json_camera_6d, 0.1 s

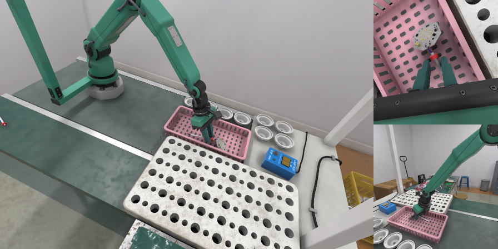R 93 53 798, 26 82 51, -61 55 -57, 22. Camera 599, 12 -70 -70
{"arm": {"position": [0.093, 0.053, 0.798], "rotation": [0.746, 0.169, -0.644, -0.613, 0.550, -0.566], "gripper": 0.022}}

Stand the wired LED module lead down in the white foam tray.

{"arm": {"position": [0.093, 0.053, 0.798], "rotation": [0.746, 0.169, -0.644, -0.614, 0.549, -0.567], "gripper": 0.000}}
